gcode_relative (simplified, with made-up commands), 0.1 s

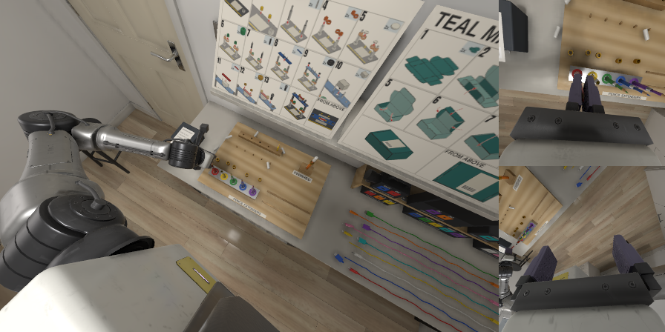R 300 -330 595, 0 0 -100, -39 -92 0, 94. L 326 327 208, 42 6 -91, 14 -99 0, 6. Base. Head 37 69. Camera 205 34 813, 29 22 -93, 60 -80 0

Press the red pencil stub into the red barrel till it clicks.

T2 G91 G1 X0.1 Y0.4 Z-5.3 A0.0 B0.0 C0.0 S0.3
